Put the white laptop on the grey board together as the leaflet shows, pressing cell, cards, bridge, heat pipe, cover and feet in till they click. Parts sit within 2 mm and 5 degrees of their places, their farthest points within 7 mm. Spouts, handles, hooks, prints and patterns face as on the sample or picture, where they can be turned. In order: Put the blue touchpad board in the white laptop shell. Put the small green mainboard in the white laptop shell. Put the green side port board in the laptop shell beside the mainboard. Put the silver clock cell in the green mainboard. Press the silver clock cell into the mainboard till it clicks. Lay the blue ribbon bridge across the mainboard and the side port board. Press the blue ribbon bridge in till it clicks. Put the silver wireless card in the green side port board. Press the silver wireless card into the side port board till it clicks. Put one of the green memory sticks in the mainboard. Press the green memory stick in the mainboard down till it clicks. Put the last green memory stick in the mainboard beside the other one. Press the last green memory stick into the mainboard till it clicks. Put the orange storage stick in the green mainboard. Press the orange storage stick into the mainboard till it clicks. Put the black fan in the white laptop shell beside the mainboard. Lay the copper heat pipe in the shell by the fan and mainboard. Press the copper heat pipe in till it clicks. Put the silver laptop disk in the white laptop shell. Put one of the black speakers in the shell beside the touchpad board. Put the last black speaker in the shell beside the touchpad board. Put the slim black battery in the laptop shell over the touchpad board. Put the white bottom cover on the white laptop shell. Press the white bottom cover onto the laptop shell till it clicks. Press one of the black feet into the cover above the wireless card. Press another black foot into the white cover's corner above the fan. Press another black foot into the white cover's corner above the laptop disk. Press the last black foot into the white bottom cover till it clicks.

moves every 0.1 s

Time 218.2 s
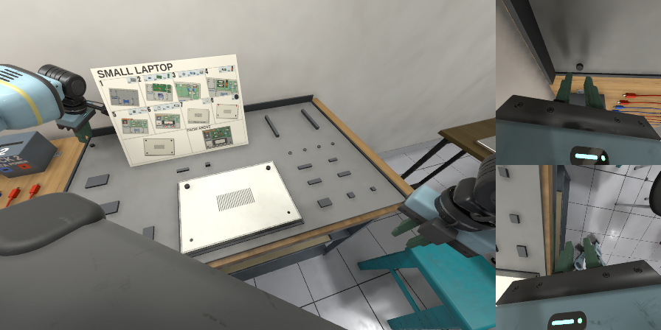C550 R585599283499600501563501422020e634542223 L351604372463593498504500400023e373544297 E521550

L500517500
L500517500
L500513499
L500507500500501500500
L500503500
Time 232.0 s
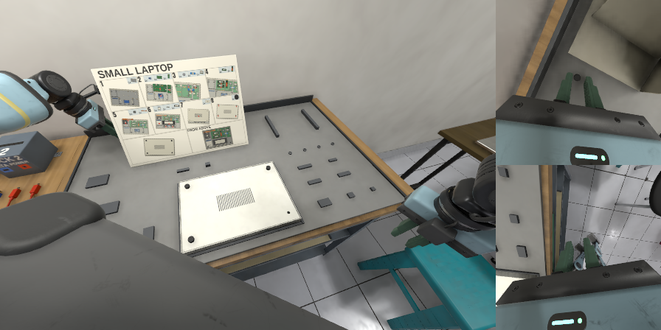C550 R585600283499600501563501422020e634542223 L380606380532593520553500415023e370544293 E521550

L500516500
L500514500
L500510499500501500500
L500505500
L500502500
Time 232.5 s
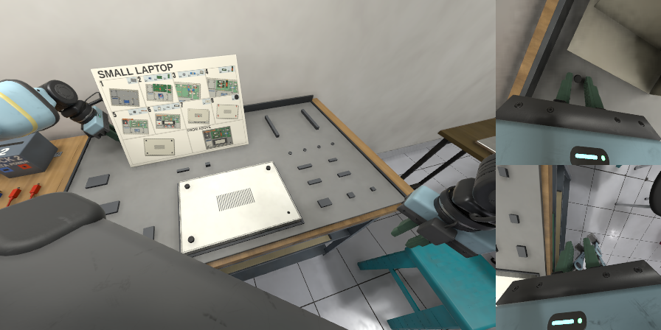C550 R585600283499600501563501422020e634542223 L380611380532593520552500415023e371546294 E521550

L500501500
hold
hold
L500500500500500500477
hold
hold
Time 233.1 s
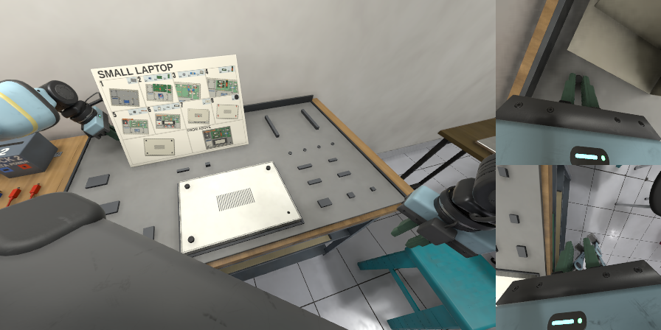C550 R585600283499600501563501422020e634542223 L379611380532593520552500415012e371546294 E521550

hold
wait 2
L500490500
L499479500
L495473498
L489474495
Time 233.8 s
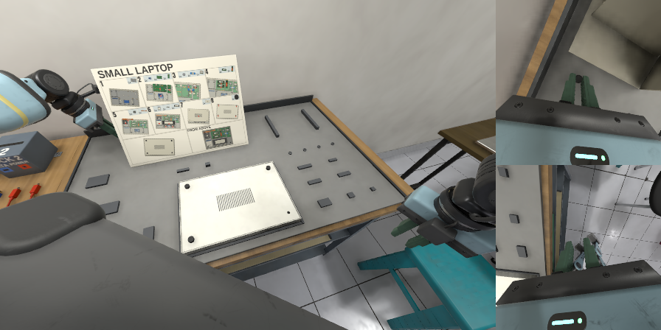C550 R585600283499600501563501422020e634542223 L378603379532593520552500415012e370544293 E521550

L476483486
L468494476
L478499462
L497500451
Re500500499 L521499451e477491450
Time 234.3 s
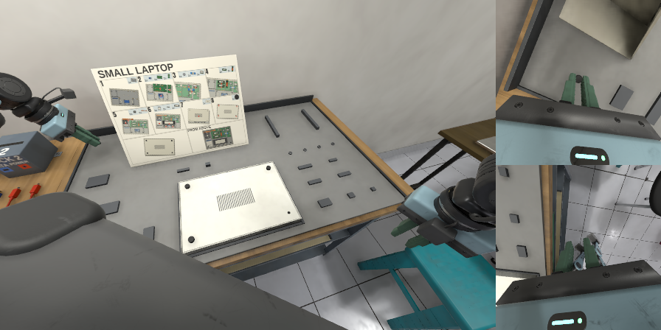C550 R585600283499600501563501422020e635543223 L370600360531593520552501415012e361540276 E521550

L541499458
L554499465
L558500468
L561499471500500499500
L562499473
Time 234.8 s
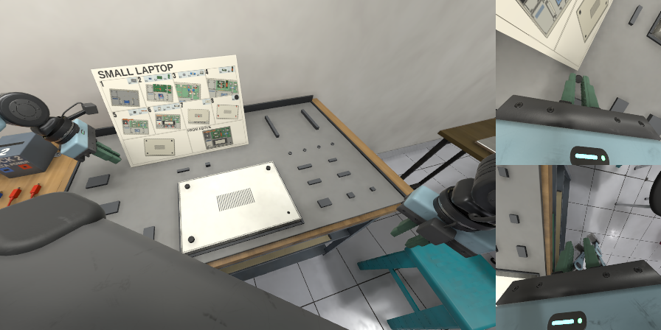C550 R585600284499600501563501422020e634543223 L399600343531593520553501415012e355537261 E521550

L563499475
L563499477e502504511
L563500478e505506519
L563499479e508506527
L564499479
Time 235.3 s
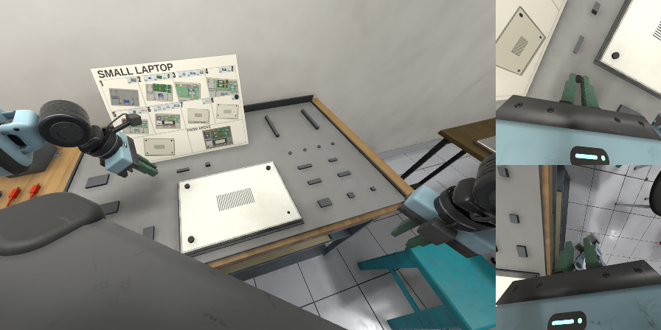C550 R585600283499600501563501422020e634543223 L434599331531593520552501415012e358538269 E521550

L564500480
L563500480
L563499481e531509553
L564499481e539511556
L563499482e549511556
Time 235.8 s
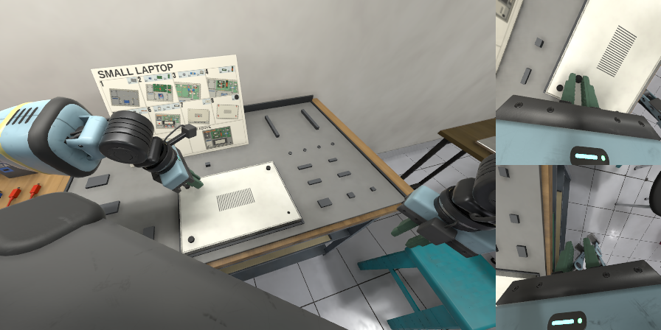C550 R585600283499600501563501422020e634543223 L468599321531593521553502415012e373544296 E521550

L563501482499500499500
L564500483
L564499484
L564500484e573506533
L563500483e574504525
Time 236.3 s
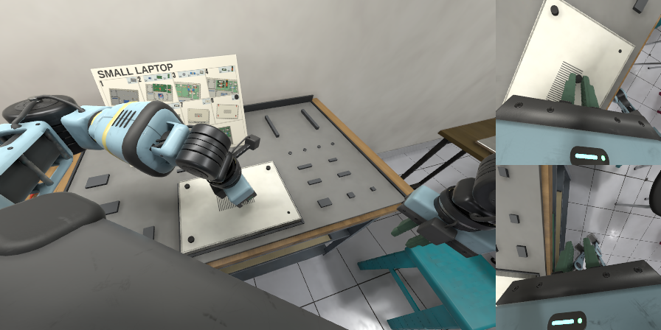C550 R585600283499600501563501422020e634543223 L503599312531593520553501415012e408550320 E521550

L563500484e573504517
L556502486500501500500
L545504488
L529508492
L515509496
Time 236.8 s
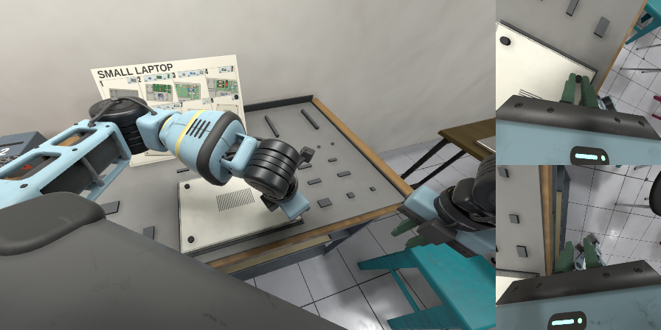C550 R585600283499600501563501422020e634543223 L527602307531593520552501415012e439553325 E521550

L505507499
hold
L500501500
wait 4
L499500499
L499500498
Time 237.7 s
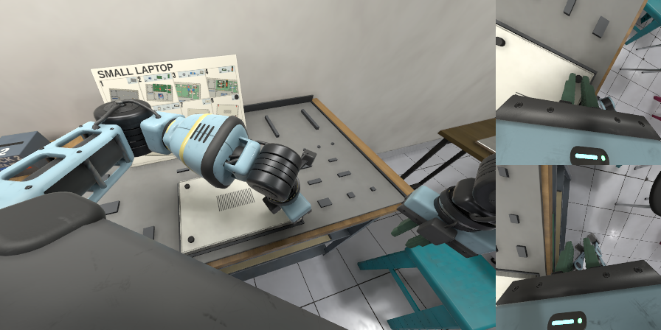C550 R585600283499600501563501422020e634543223 L528603306531593520552501415012e440554325 E521550

L499501497
L499502497
L499504498
L499507499
L500509500
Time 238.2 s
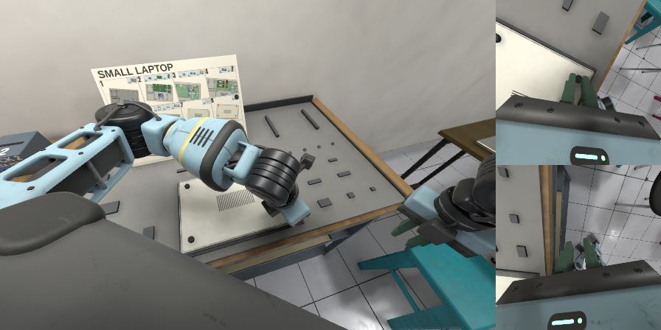C550 R585600283499600501563501422020e634543223 L527605305531593520552501415012e440556324 E521550

L500508500
L500506500
L500505500
hold
hold
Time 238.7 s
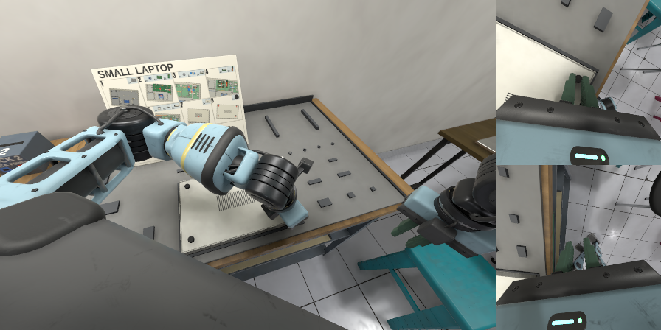C550 R585600283499600501563501422020e634543223 L527608305531593520552501415012e440557324 E521550

hold
L500503500
L500505500
L500509500e500501500
L499514500
L499516500
L499519500
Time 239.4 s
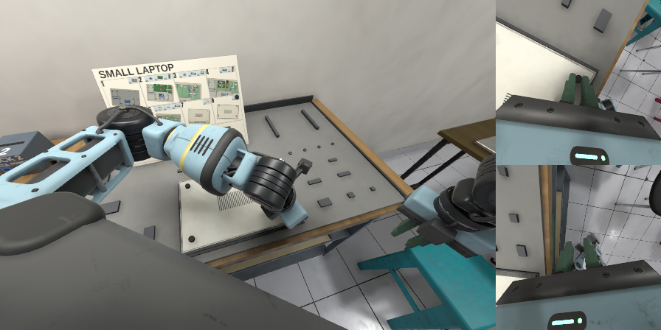C550 R586600284499600501563501422020e635543223 L528608306533592522552501415012e439557325 E521550

L499520500
hold
hold
L499521500
L499522500
hold
L499523500
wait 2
L499517500
L499512500
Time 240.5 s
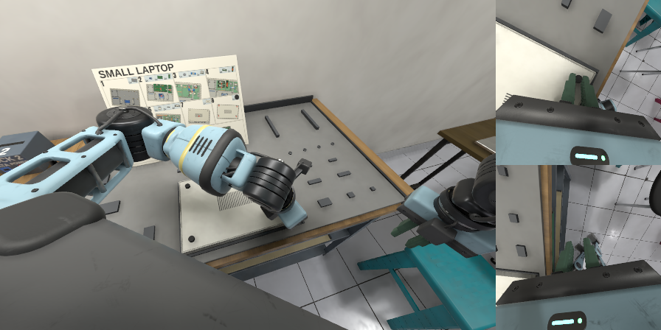C550 R585600284499600501563501422020e635543223 L528608306533592522552501415012e439558324 E521550

L500506500
L500502500499500502510
L500501500499500501507
L500501499499500501500
hold
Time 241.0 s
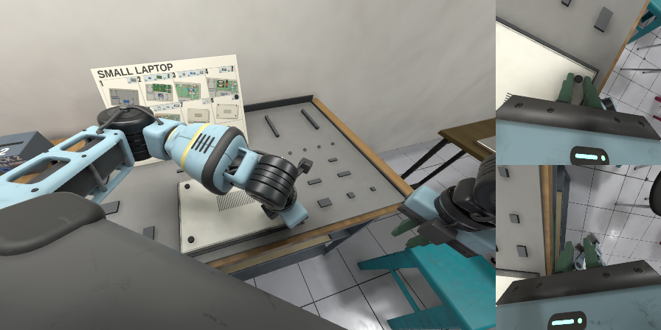C550 R585599283499600501563501422020e634543223 L527608305531593520552501415019e440557324 E521550

L500499499
L500488500
L499477500
L492475498500500501500
L482478496499500502500e488484503
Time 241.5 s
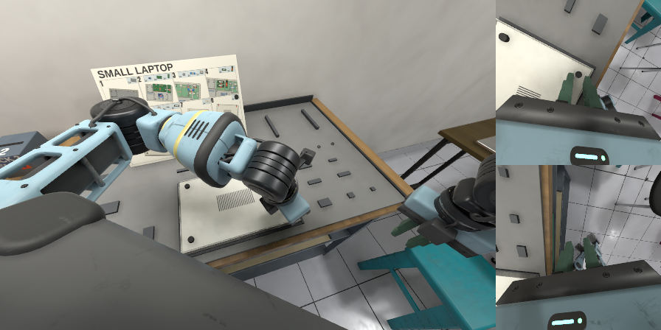C550 R585600283499600501563501422020e634543223 L525599304530593520552501415019e439553325 E521550

L466486493498500503500e474485502
L452491489497500504500
L443493486497500505500
L438494486496500506500
L444495488496500506500
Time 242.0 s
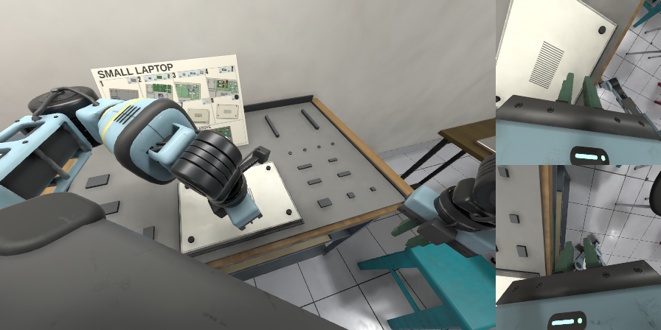C550 R585600283499600501563501422020e634543223 L497594298523596515552501415019e418548324 E521550

L467497493
L490499498499500502500
L500501500
L501501500
hold
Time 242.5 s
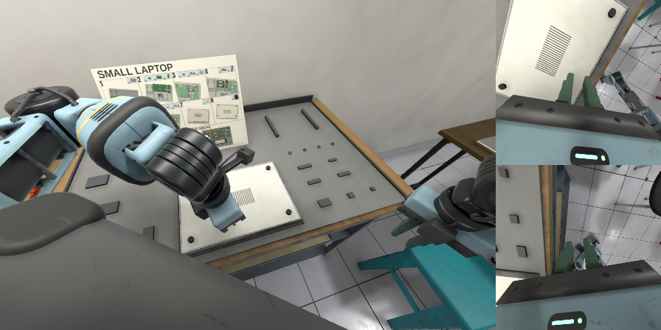C550 R585600283499600501563501422020e634543223 L492594297520597513552501415019e411547322 E521550

R500500500500500500540 L499500500500500500540
R500500500500500500540 L497499502500500500540
R500500500500500500540 L492498505499500501540
R500500500500500500533 L479495512499500502534
L465491519498500503500
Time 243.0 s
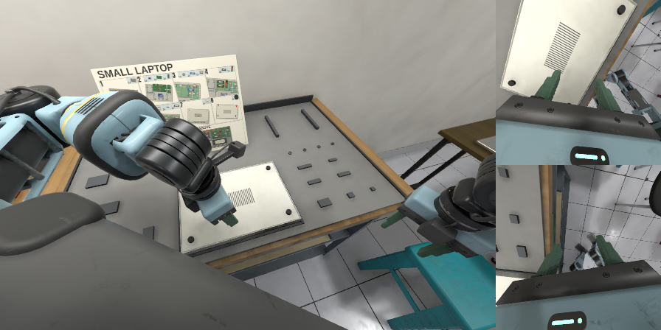C550 R585600283499600501563501422070e634543223 L485592300518598512552501415070e405546320 E521550

L452488522497500505500e445486473
L445487524497500506500
L442487522497500506500
L441487520497499506500
L440486517497500506500
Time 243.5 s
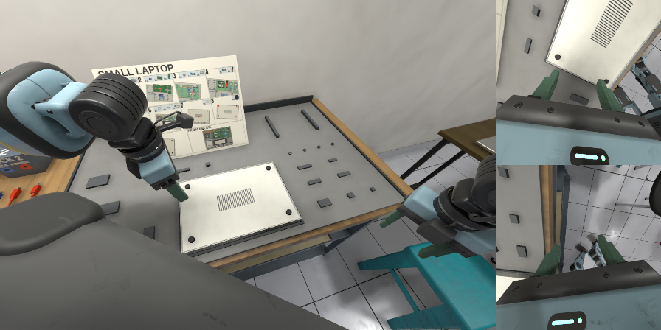C550 R586600284499600501562501422070e634543223 L455585311509599505552500415070e377540301 E521550

L440487515497500506500
L440488512497500506500
L444488509497500505500
L457491505498500504500
L471495503499500503500
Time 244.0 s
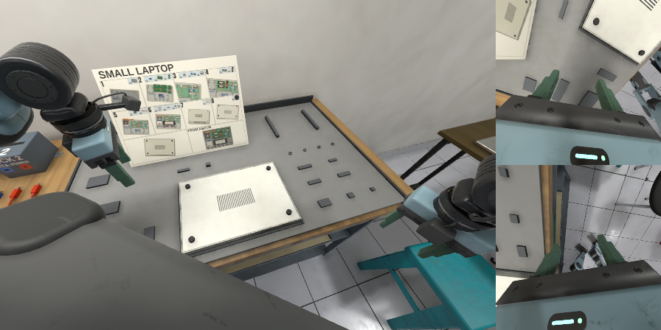C550 R586600284499600501562501422070e635543223 L427579316501600500552499415070e362538279 E521550

L485498502
L495499501
L500500501500500501500
hold
hold
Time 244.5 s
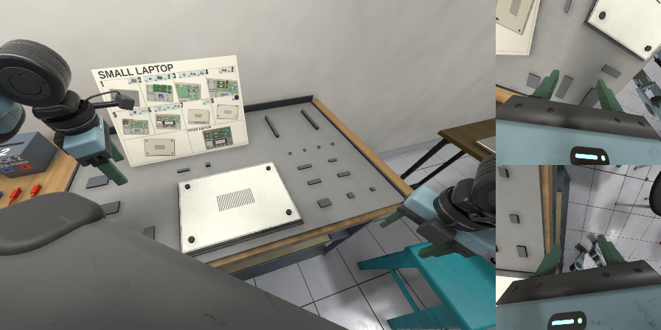C550 R586600284499600501562501422070e634543223 L424578316500600500552500415070e360538276 E521550

hold
hold
hold
hold
hold
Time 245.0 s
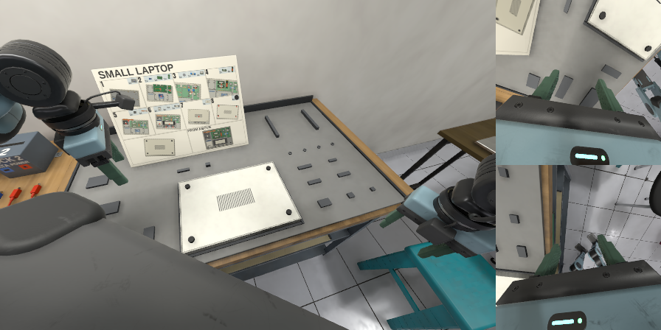C550 R586600284499600501563501422070e634543223 L424578316500600500552500415070e360538276 E521550

hold
hold
hold
hold
hold
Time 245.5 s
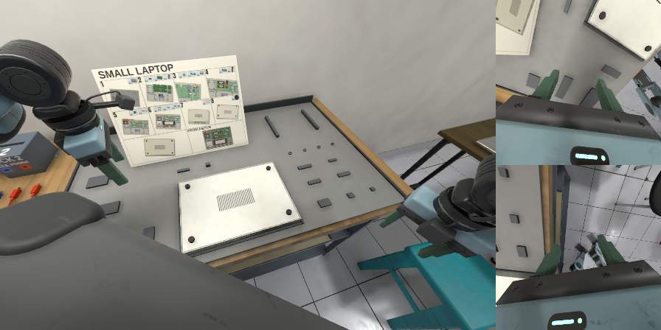C550 R586600284499600501563501422070e634543223 L424578316500600500552500415070e360538276 E521550

done
